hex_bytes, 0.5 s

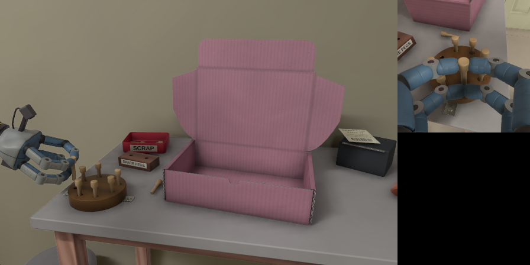R -262 279 593, 89 46 4, 4 0 -100, 8, tips 19 -12 130, 18 12 130, -18 6 130, -18 -6 130. Camera 1130, 0 31 95, 100 -1 0

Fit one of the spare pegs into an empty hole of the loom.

7987FD8307F981B7F2FFF800800800800800800800800800800800800
